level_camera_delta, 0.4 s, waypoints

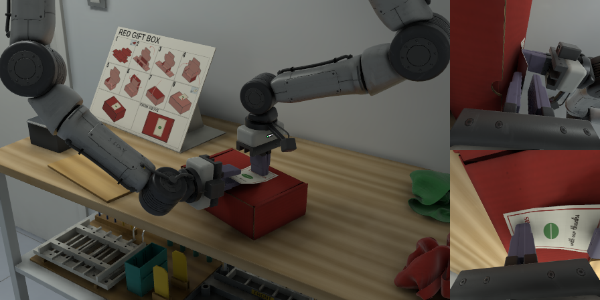R 76 532 1067, 0 100 0, -76 0 -65, 0. L 11 521 1009, 75 14 65, 11 -99 9, 14. Base. Camera 1472, 0 42 91, 100 0 0

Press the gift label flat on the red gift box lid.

R500505500500500500501 L454486478500500500540 B500500500
